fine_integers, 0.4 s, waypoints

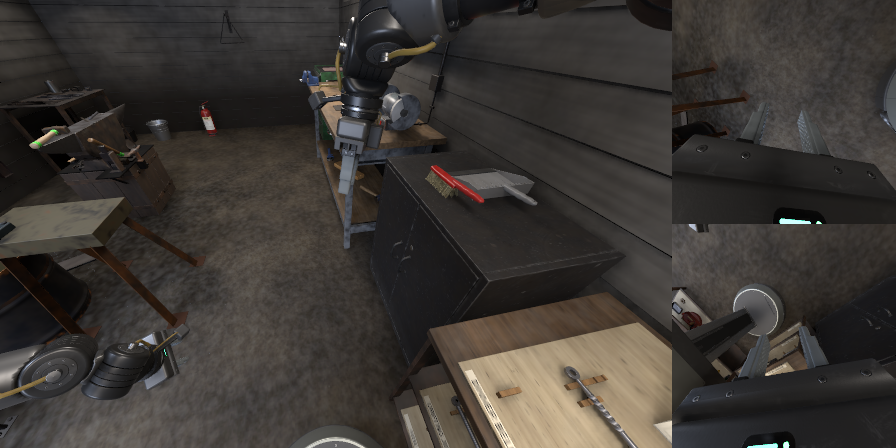R 529 -22 1162, -15 14 -98, 95 -25 -18, 42. L 370 430 725, 46 9 -89, -74 -51 -44, 42. Base. Head 0 41. Camera 139 1 1395, 75 0 -66, 0 -100 0
52891,-2242,116160,-23361,-17850,539,4203,36960,42968,72549,-24345,13442,-5226,4204,0,0,0,-13,7191

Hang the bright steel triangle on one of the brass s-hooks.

52469,-2270,116376,-23383,-17872,472,4203,36803,42916,72738,-24267,13531,-5326,4204,-47,0,-650,-11,7193
